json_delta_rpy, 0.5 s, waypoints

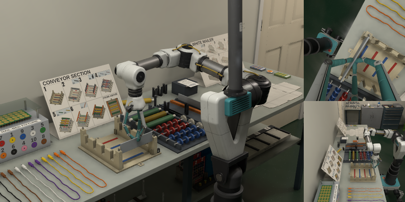R 370 194 121, -3 0 -100, 100 0 -3, 2, tips 0 -10 199, 5 4 199, -5 4 199. Base. Camera -959 1291 1033, 69 -61 -39, -66 -75 1

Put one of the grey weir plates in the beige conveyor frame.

{"arm": {"position": {"x": 0.1, "y": 0.2, "z": -44.7}, "rotation": {"roll": 0.5, "pitch": -0.2, "yaw": 0.0}, "grip": 0.00, "thumb": {"thumb_x": 0.0, "thumb_y": 6.7, "thumb_z": -1.9}, "index": {"index_x": -5.3, "index_y": -4.3, "index_z": -2.1}, "middle": {"middle_x": 6.1, "middle_y": -5.2, "middle_z": -3.0}}, "base": {"forward": 0.0, "left": 0.1, "turn_left": 0.0}}
